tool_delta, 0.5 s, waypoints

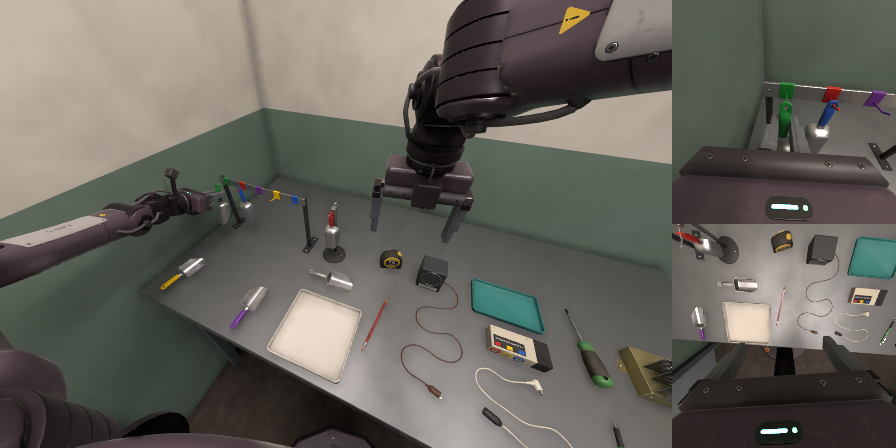R 128 266 283, 0 100 0, 97 0 -23, 110. L -407 443 646, 37 36 86, 92 0 -39, 14. Base. Camera 637, 0 67 74, 100 0 0

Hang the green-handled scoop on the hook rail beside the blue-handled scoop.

R500500500 L499500523500506500486 B500500500
